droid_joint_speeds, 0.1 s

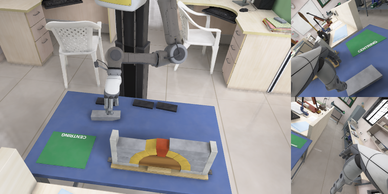R joints 44 106 -33 122 -93 60 -140, 488 -377 495, 0 0 -100, 100 0 0, 104, tips 9 -10 133, 25 112 135, 7 113 135, -11 113 131. L joints 12 27 -44 111 -8 -88 73, 538 201 114, 0 0 -100, -92 -39 0, 69, tips 12 -8 134, 26 -93 136, 7 -94 135, -11 -43 71. Torso joints 906. Base. Camera 1141 606 799, -70 -27 -66, -39 92 4

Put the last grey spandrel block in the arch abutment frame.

[0.01, -0.01, 0.01, 0.00, 0.00, 0.02, 0.01, 0.00, 0.000, 0.000, 0.000, 0.000, 0.000, 0.000, 0.000, 0.000, 0.000, 0.000, 0.000, 0.000, -0.04, -0.24, -0.26, -0.37, -0.27, 0.18, 0.24, 0.34, 0.000, 0.000, 0.000, 0.000, 0.000, 0.000, 0.000, 0.000, 0.000, 0.000, 0.000, 0.000, -0.003, 0.000, 0.000, 0.00]
